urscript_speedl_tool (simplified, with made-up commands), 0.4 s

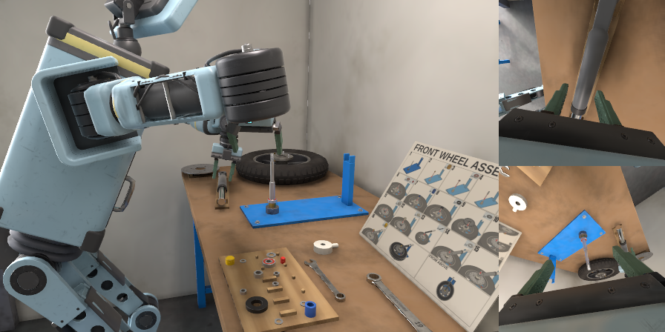R 17 189 938, 14 86 50, -96 0 28, 110. L -110 376 1326, -21 98 -1, 98 21 6, 50. Base. Camera 449, 0 25 97, 100 2 0

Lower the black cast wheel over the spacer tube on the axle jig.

right: speedl(in_tool([0.000, 0.000, 0.000, 0.00, 0.00, 0.00]), a=5)
right: rq_move(0)
left: speedl(in_tool([-0.002, 0.013, 0.062, 0.00, 0.00, 0.00]), a=5)
left: rq_move(137)
set_base([0.000, 0.000, 0.000])
